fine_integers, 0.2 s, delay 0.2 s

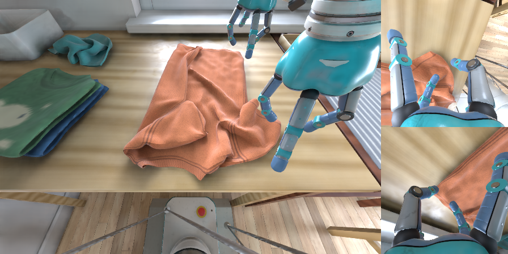R 567 -149 54, 1 5 -100, 12 99 5, 34, tips 0 -24 123, 96 0 108, 0 24 123, -94 0 111. L 283 -163 60, -12 -17 -98, -53 -82 20, 36, tips 0 25 124, 90 0 114, 0 -25 123, -96 0 109. Base. Head 0 56. Camera 148 0 239, 56 0 -83, 0 -100 0
56712,-14862,5362,1847,31331,783,3441,0,-2401,12315,9602,0,10828,0,2380,12340,-9381,0,11070,28311,-16327,6008,28236,-8368,-1003,3632,0,2518,12362,8994,0,11387,0,-2454,12350,-9609,0,10872,0,0,0,16,9768

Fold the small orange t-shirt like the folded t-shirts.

56672,-14882,4888,1856,31329,779,3462,0,-2396,12319,9563,0,10861,0,2402,12268,-9595,0,10852,28303,-16226,5482,28250,-8373,-948,3456,0,2368,12312,9477,0,10971,0,-2348,12302,-9604,0,10881,-20,0,0,16,9764
